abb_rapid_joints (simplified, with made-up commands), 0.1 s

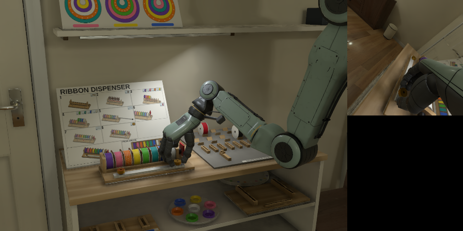R joints 1 10 103 33 -93 -66, 566 104 44, 11 -4 -99, 34 94 0, 28, tips 19 32 149, 31 80 150, 8 80 149, -13 48 80. Torso joints 672. Base. Camera -320 851 542, 74 -61 -28, -64 -77 0
MoveAbsJ [1.1,10.2,103.3,32.7,-93.2,-65.8], v10, fine, tool0;
g_MoveTo 28.5;
Set_thumb [19.3,32.4,148.8];
Set_index [30.7,79.9,149.7];
Set_middle [7.9,80.1,149.4];
Set_ring [-13.4,48.2,79.7];
Set_torso [672.2];
Set_base [0.0,0.0,0.0];

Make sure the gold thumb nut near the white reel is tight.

MoveAbsJ [1.7,13.2,99.4,35.2,-98.3,-73.3], v200, fine, tool0;
g_MoveTo 28.6;
Set_thumb [19.5,32.5,148.8];
Set_index [30.6,79.9,149.7];
Set_middle [7.9,80.0,149.5];
Set_ring [-13.4,48.2,79.8];
